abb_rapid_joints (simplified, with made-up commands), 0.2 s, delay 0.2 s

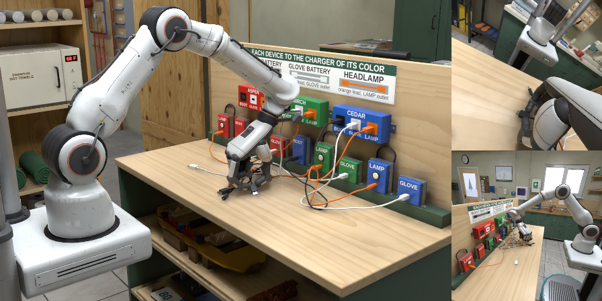R joints 0 38 86 -26 105 160, 563 2 12, 10 -5 -99, -96 25 -10, 4, tips 24 47 154, 26 82 156, 9 61 99, -14 57 89, -30 56 80. Torso joints 517. Base. Camera -312 -1111 570, 55 78 -30, 81 -58 -2
MoveAbsJ [-0.1,37.9,85.9,-26.4,104.7,159.9], v10, fine, tool0;
g_MoveTo 3.6;
Set_thumb [24.3,46.8,154.2];
Set_index [25.7,81.9,155.6];
Set_middle [9.3,61.5,99.4];
Set_ring [-13.7,56.9,88.6];
Set_little [-29.9,56.4,79.7];
Set_torso [516.5];
Set_base [0.0,0.0,0.0];

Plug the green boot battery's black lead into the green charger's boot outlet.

MoveAbsJ [-0.6,37.7,85.5,-27.9,106.0,159.1], v30, fine, tool0;
g_MoveTo 0.0;
Set_thumb [25.7,60.4,148.3];
Set_index [27.8,70.3,150.0];
Set_middle [9.3,62.0,92.6];
Set_ring [-13.6,57.9,83.2];
Set_little [-29.9,57.9,74.4];
